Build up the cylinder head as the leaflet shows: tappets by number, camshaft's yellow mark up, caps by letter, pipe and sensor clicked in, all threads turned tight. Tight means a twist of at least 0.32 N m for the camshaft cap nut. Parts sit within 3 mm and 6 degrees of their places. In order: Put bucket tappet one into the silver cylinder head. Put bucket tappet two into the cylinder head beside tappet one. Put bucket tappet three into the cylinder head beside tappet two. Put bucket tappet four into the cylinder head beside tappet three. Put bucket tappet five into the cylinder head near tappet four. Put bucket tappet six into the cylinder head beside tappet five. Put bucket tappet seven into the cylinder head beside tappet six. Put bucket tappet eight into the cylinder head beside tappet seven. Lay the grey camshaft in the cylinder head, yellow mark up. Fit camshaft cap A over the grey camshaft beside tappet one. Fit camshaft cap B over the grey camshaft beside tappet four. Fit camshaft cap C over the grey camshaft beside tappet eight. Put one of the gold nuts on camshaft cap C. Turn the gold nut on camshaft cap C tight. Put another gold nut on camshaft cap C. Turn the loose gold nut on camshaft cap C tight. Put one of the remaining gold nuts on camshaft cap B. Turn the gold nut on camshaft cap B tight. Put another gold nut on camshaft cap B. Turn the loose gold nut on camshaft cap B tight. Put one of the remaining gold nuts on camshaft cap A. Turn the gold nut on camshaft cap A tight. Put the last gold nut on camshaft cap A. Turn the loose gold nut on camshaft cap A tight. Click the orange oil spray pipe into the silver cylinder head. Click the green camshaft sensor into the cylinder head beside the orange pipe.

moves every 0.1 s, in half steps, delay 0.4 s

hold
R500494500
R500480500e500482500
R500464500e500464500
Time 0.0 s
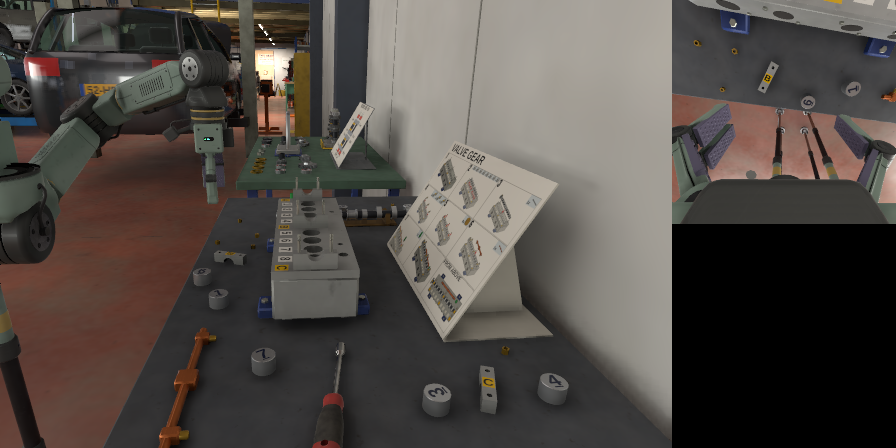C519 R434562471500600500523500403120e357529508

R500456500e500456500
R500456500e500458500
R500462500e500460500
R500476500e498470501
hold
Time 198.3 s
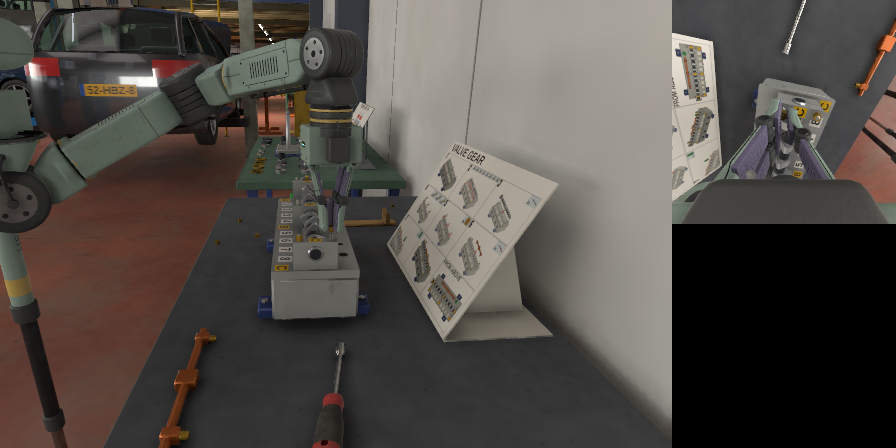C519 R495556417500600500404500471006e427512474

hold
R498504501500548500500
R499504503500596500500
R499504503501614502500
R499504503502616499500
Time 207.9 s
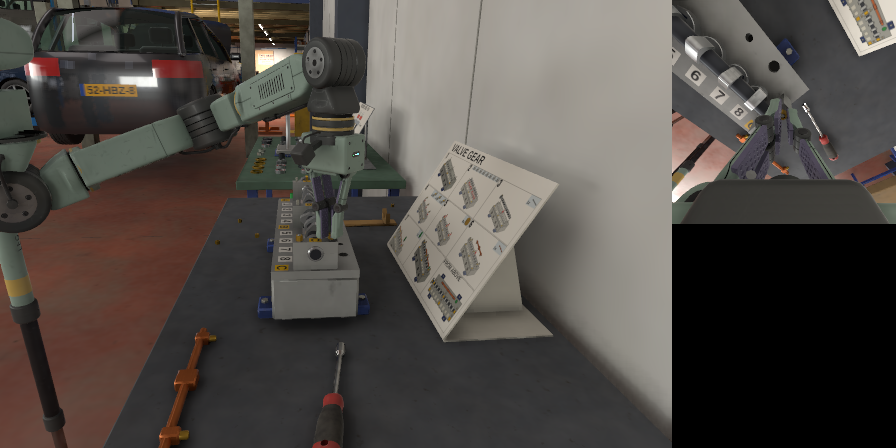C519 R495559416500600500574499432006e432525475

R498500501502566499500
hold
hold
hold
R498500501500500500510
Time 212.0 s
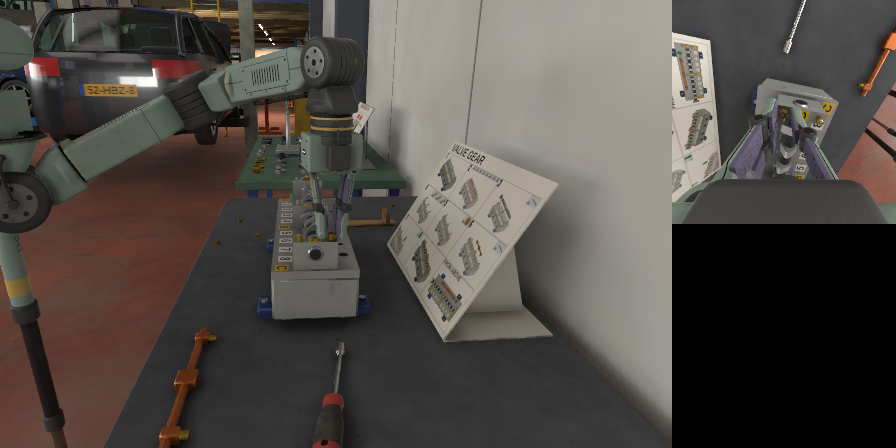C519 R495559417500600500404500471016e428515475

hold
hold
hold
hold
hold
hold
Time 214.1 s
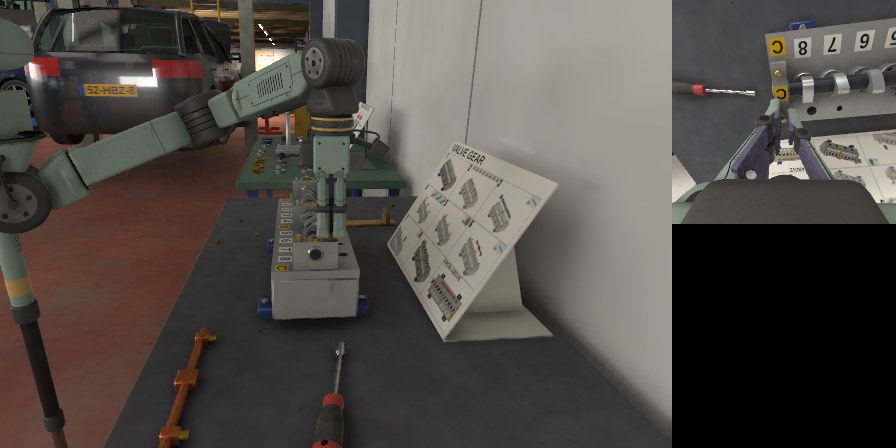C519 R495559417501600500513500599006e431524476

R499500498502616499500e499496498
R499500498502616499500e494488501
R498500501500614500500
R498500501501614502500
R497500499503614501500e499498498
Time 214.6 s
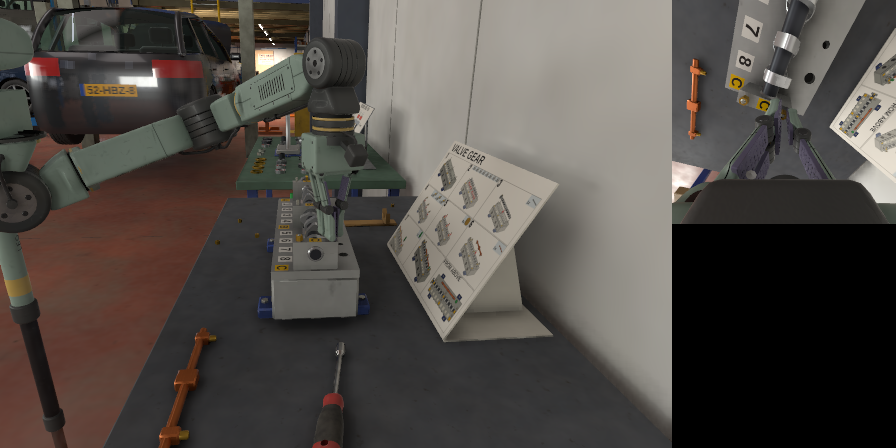C519 R496559417500600500594500535006e433526475

R497500499502612499500e496490500
R498500501500614500500
R498500501501616502500
R498500501502612499500e500496500
R498500501502588499500e494484501
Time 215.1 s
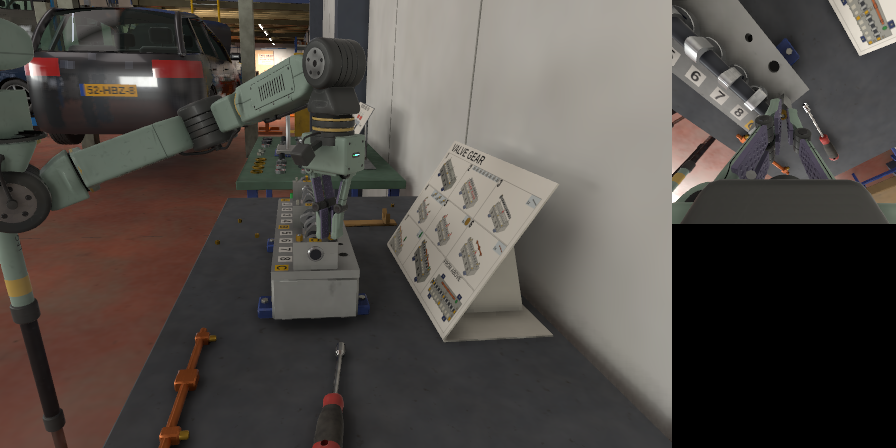C519 R495559416500600500573499432006e432525475

R498500501500544500500
R498500501500512500500
hold
hold
R498500501501498502510
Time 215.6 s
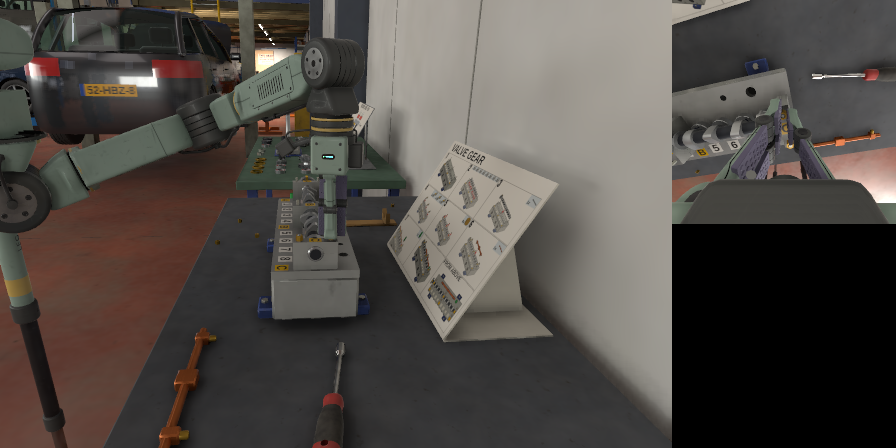C519 R495559416500600500482500402006e432525475

hold
hold
hold
R502500499500474500500
R502500499500428500500
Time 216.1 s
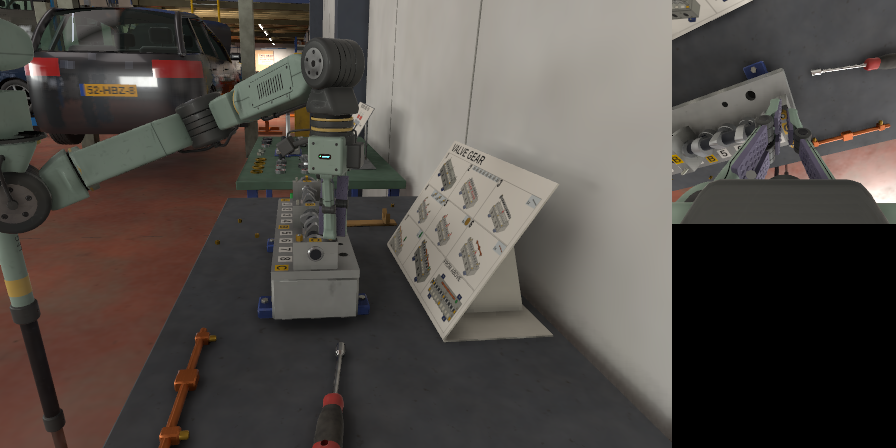C519 R495559416500600500477500403008e432525475

R500500500500396500500
R501500502500388500500
R503498501500384500500
R503500501500384500500
R500500500499386498500
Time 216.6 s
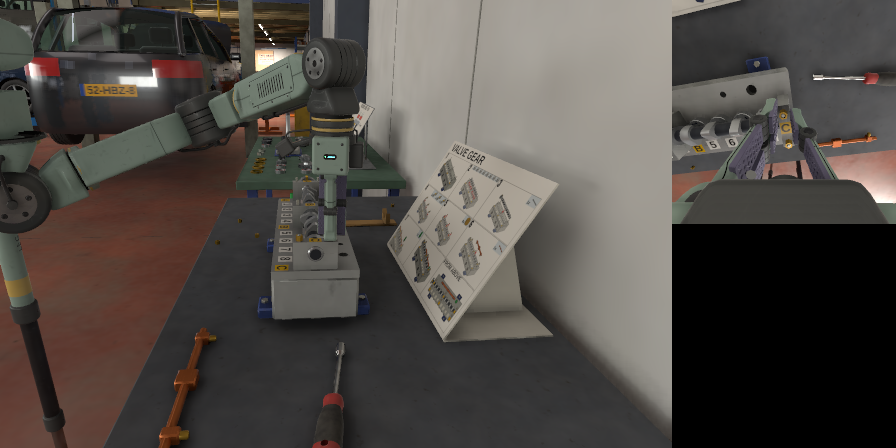C519 R495559416500600500503500400016e432524475

R499500503500386500500
R500498500500384500500e490472494
R500500500500384500500
R500500500500386500500e496500505
R499500503500388500500
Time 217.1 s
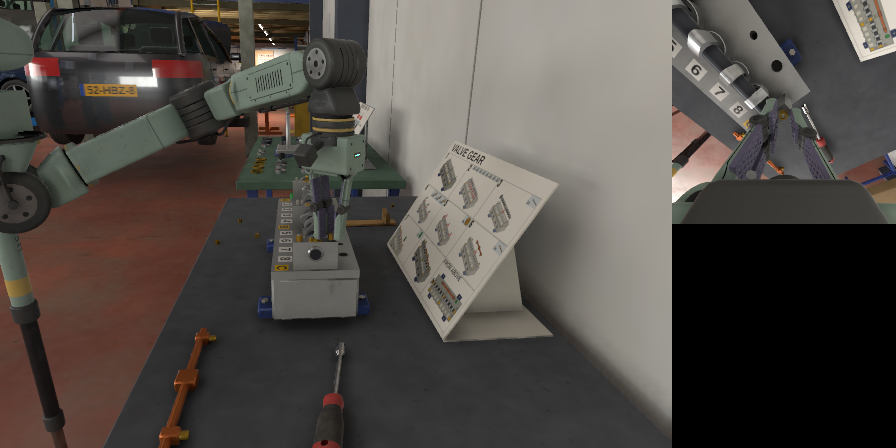C519 R495559417500600500589500455016e430519475

R501500502500386500500e501504502
R498500501500384500500
R498500501500386500500e496496502
R498500501500384500500e500506504
R500500500500388500500
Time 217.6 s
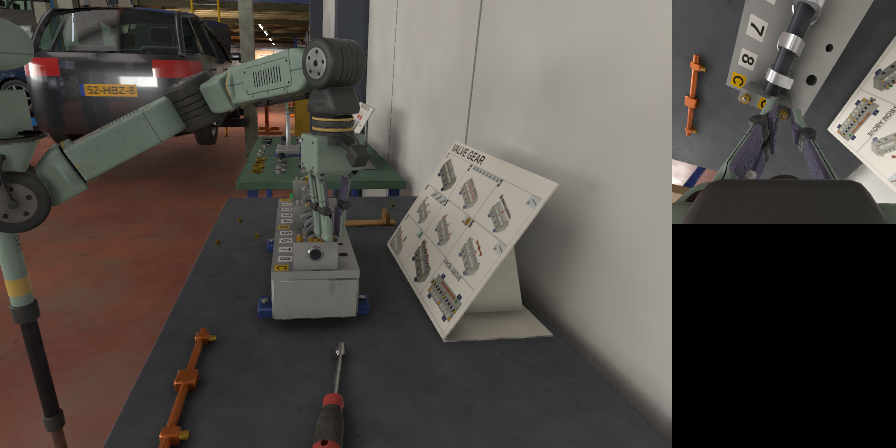C519 R495559417500600500581500558016e428515474

R500500500500386500500e501504502
R497498499500386500500
R497502499500384500500e498500501
R500500500500386500500e501506502
R500500500500386500500
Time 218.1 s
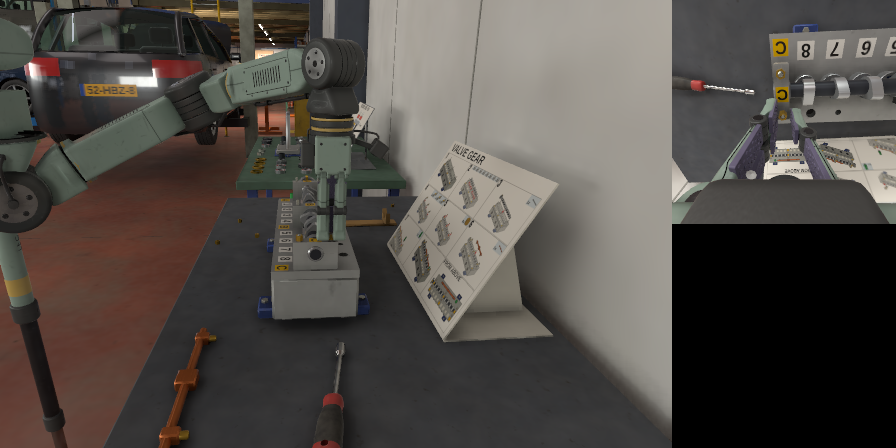C519 R495559417500600500485500599016e428515475

R501500497500386500500e500500500
R499500498500386500500e503504501
R500500500500412500500
R500500500500456500500
hold
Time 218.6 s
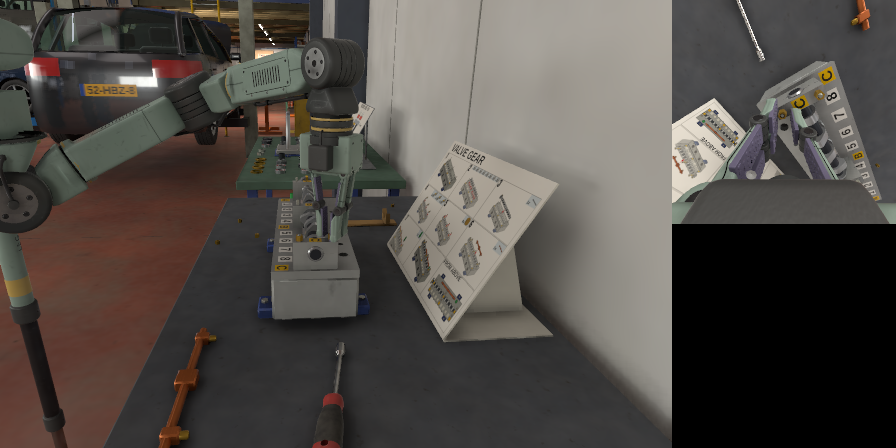C519 R495559417500600500405500532016e427514475

hold
hold
hold
R500500500500500500484
hold
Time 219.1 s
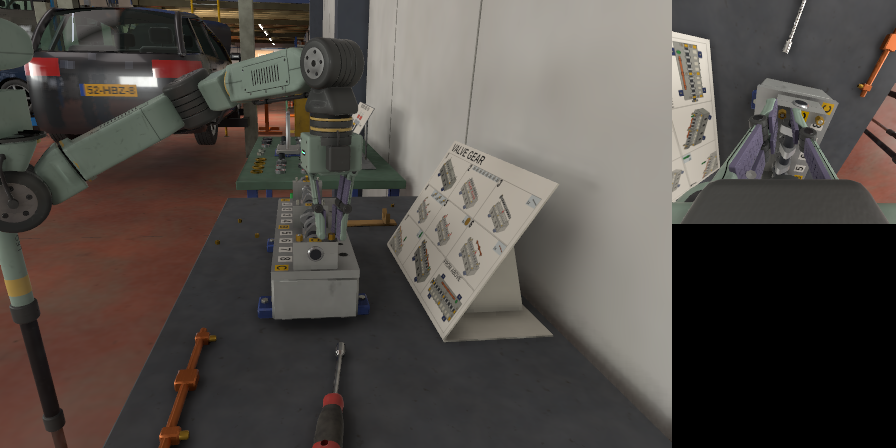C519 R495559417500600500404500471016e427514475

hold
hold
hold
hold
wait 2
R498498501500526500500
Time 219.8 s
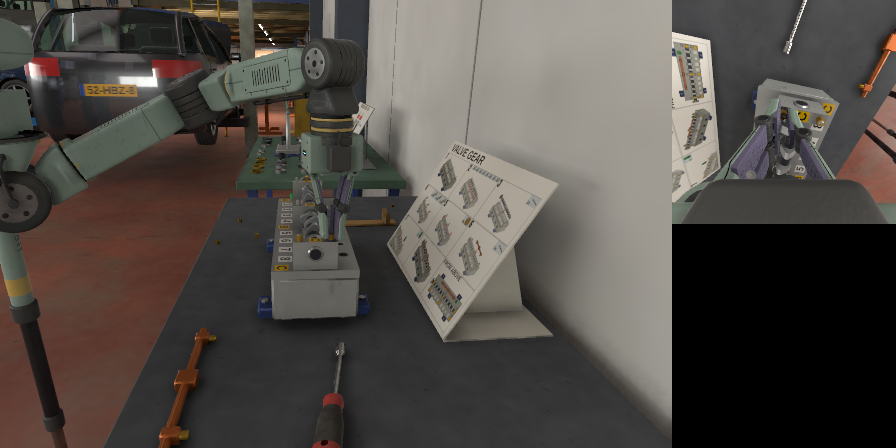C519 R495559417500600500404500471008e428514475

R498498501500572500500
R499498503500604500500
R499498503500616500500
R501498502500616500500
R501498502500614500500
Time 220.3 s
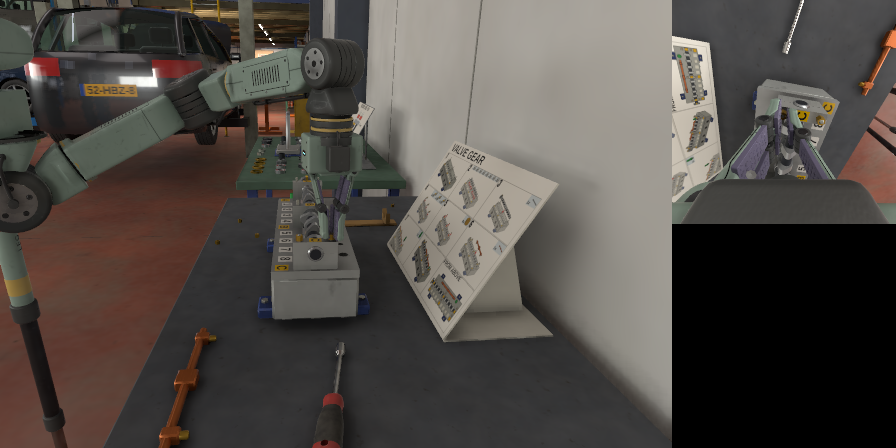C519 R495559417500600500402500479006e428515475

R500498500500612500500
R500498500502614499500
R500498500500616500500
R500498500500616500500
R500498500500616500500
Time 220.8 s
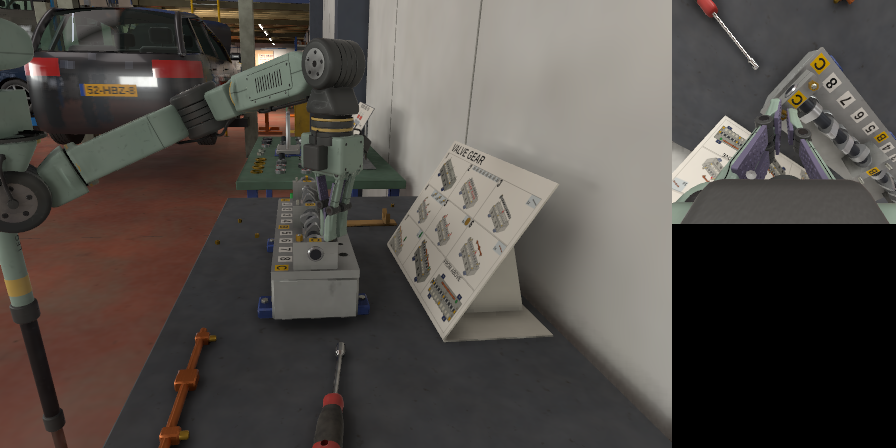C519 R495559417500600500433500574006e430520476

R500498500500614500500
R500498500500612500500e498500501
R500500500500614500500
R500498500500616500500
R499498498500618500500e502502499
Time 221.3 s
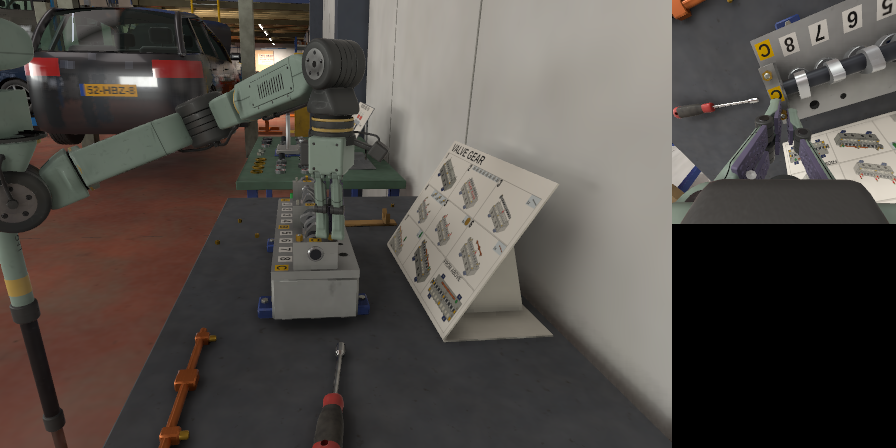C519 R495559417500600500535500594006e432525476

R499498498500614500500e496488500
R497498499500616500500
R497498499502616499500
R497498499502614499500e502504499
R498500501500614500500e497490499
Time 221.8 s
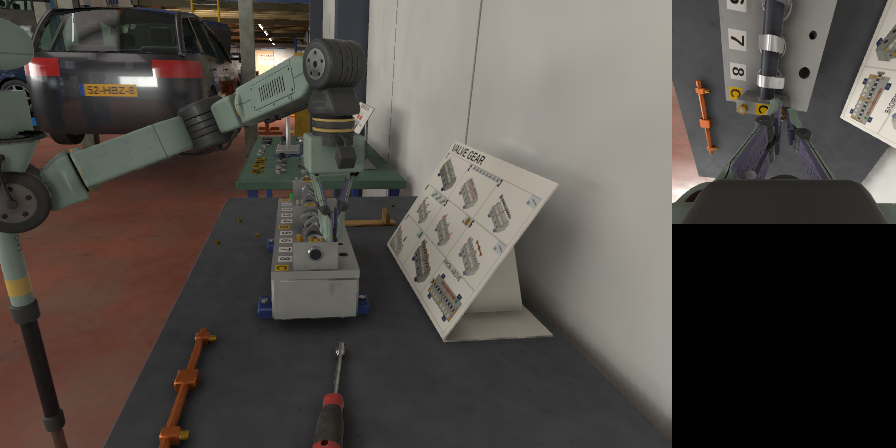C519 R496559417500600500599500513006e432526475

R498500501501614502500
R498500501503616501500
R498500501500616500500
R498500501500586500500
R498500501500544500500
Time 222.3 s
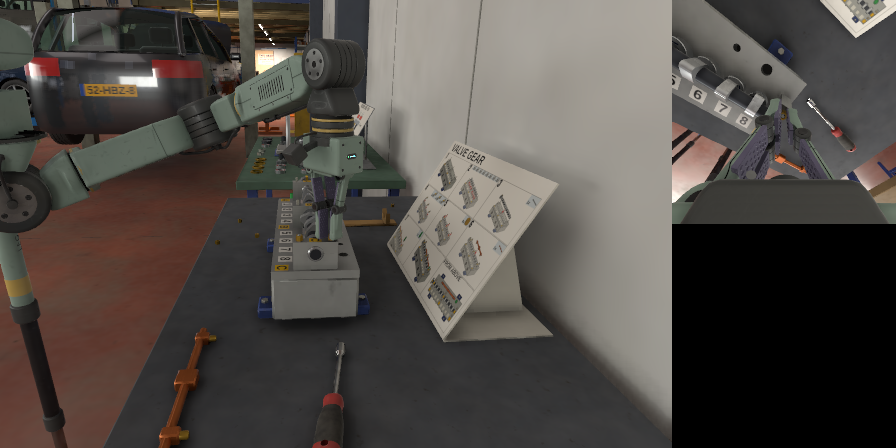C519 R495559416501600500558499418006e432525476

hold
hold
R498500501500500500510
hold
hold
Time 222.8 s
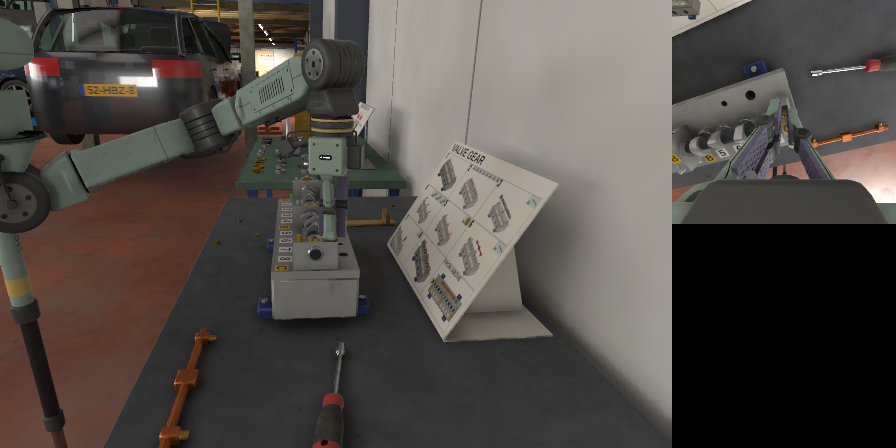C519 R495559416500600500477500403006e433528475

R500500500
R502500499500490500500e497490499
R502500499500452500500e490468498
R501498502500412500500
R502498504500394500500
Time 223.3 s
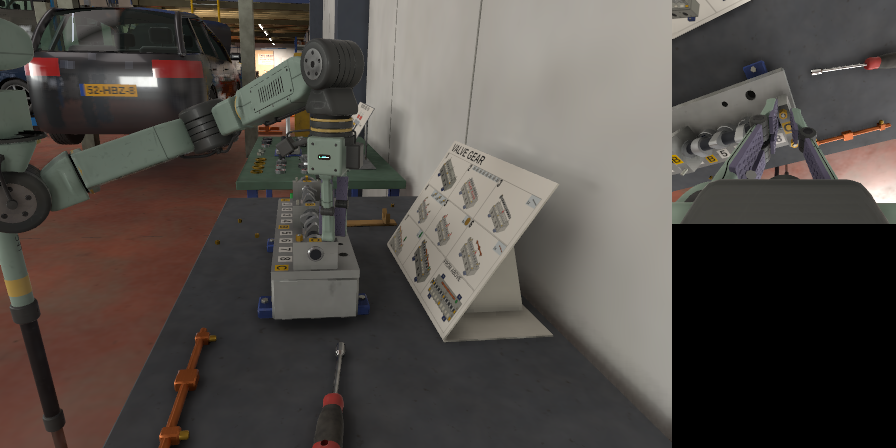C519 R495559416500600500476500403016e433528476

R504500503500390500500
R501500502500392500500
R501500502500392500500
R499500503498392501500
R499500503500390500500
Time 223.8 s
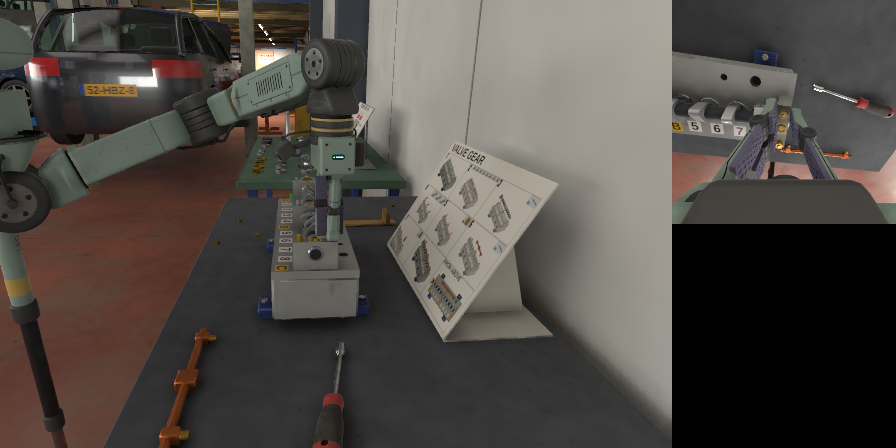C519 R495559417501600500532500405016e431522476

R496500502500388500500
R496500502499390498500
R496500502499390498500e492486502
R496498500500390500500e497494499
R496500497498390501500e504508503
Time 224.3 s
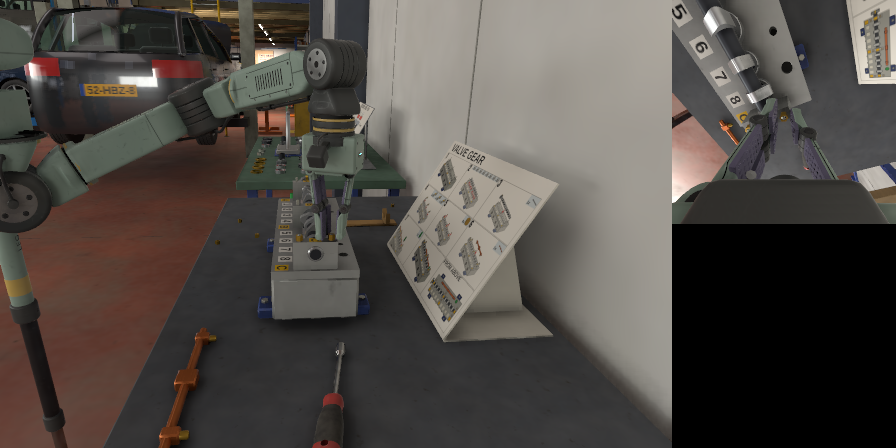C519 R495559417500600500598500480016e429517475

R496500497500388500500
R496500497500392500500e501504502
R495498496500392500500e504510503
R498502496500388500500
R500502496500388500500e501500497
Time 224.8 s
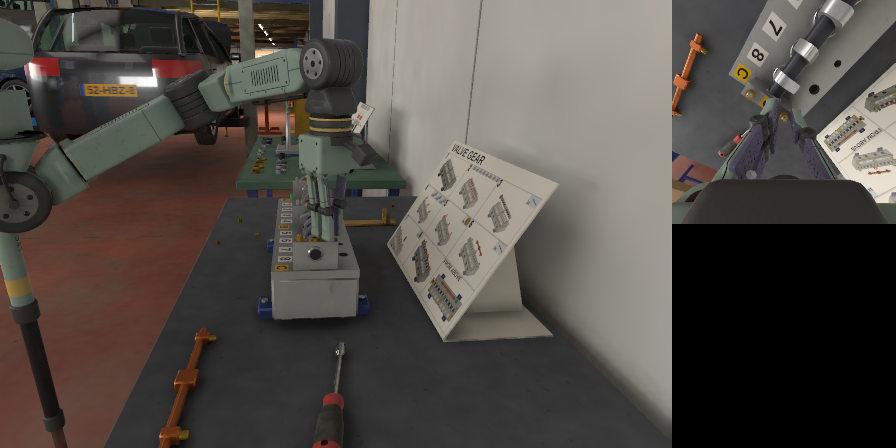C519 R494559417500600500566500575016e427515476

R501498493500392500500
R502500495498398501500
R501500497500438500500
hold
hold
